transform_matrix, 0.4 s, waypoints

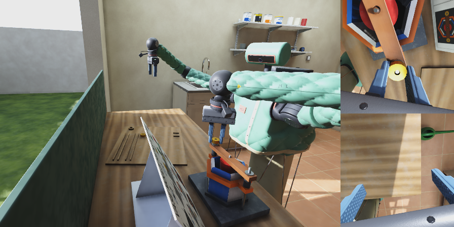R 569 -558 1174, 0 0 -100, 0 -100 0, 110. L 587 280 1036, 0 0 -100, 82 -57 0, 27. Camera 991 786 1344, -37 -87 -32, -92 38 3
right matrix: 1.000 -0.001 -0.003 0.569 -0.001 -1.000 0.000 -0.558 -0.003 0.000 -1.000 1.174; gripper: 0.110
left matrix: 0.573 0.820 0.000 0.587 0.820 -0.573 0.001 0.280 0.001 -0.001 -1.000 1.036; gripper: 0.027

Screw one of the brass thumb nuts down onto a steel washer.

right matrix: 1.000 -0.001 -0.001 0.568 -0.001 -1.000 -0.001 -0.558 -0.001 0.001 -1.000 1.174
left matrix: 0.997 0.075 0.000 0.587 0.075 -0.997 0.002 0.280 0.000 -0.002 -1.000 1.036; gripper: 0.000
